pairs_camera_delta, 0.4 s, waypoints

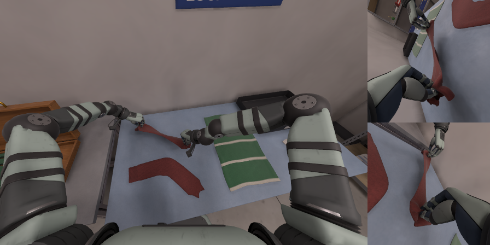R 11 110 665, -3 61 79, -64 -62 46, 0, tips 12 31 105, 18 41 105, 3 40 105, -10 38 103. L -260 17 742, 2 49 87, -99 11 -4, 0, tips 12 -30 105, 17 -43 106, 4 -42 107, -10 -39 103. Base. Head 0 50. Camera 1466, 0 -64 -77

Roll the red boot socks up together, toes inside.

R: position x=+36 y=+24 z=-48 rotation rx=-1.0 ry=-4.2 rz=-6.5 grip=+1 thumb thumb_x=+2 thumb_y=+15 thumb_z=-5 index index_x=-2 index_y=-9 index_z=-4 middle middle_x=+1 middle_y=-5 middle_z=-3 ring ring_x=+0 ring_y=+0 ring_z=+0 | L: position x=+42 y=+50 z=-68 rotation rx=-7.1 ry=-4.8 rz=-5.1 grip=-1 thumb thumb_x=+2 thumb_y=-18 thumb_z=-6 index index_x=-1 index_y=+10 index_z=-4 middle middle_x=+0 middle_y=+8 middle_z=-4 ring ring_x=+0 ring_y=+0 ring_z=+0 | base forward=+0 left=+0 turn_left=+0.0
